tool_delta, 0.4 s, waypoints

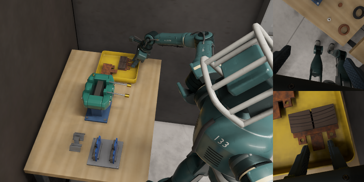R 30 1217 1269, -41 91 7, 13 -1 99, 38. L 53 917 290, 0 100 0, -28 0 96, 110. Base. Camera 1243, 3 75 66, 100 -4 0

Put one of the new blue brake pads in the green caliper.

R528475441501494500502 B500500500
